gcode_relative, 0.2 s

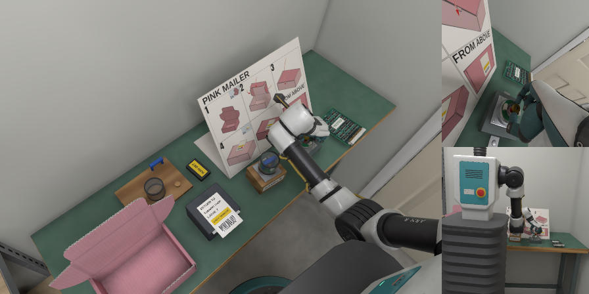R 453 -369 888, 0 1 -100, -6 -100 -1, 10, tips 18 29 107, 19 63 107, 6 45 63, -10 43 56, -22 41 51. Base. Camera 148 206 1738, 44 -32 -84, -57 -82 1

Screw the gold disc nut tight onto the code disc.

G91 G1 X-0.1 Y-1.0 Z0.7 A0.0 B-0.3 C25.0 S12.1
M100 (thumb) 0.1 0.9 -0.7
M100 (middle) 0.0 -0.3 3.4
M100 (ring) 0.1 -1.3 2.3
M100 (little) -0.4 -1.0 1.0
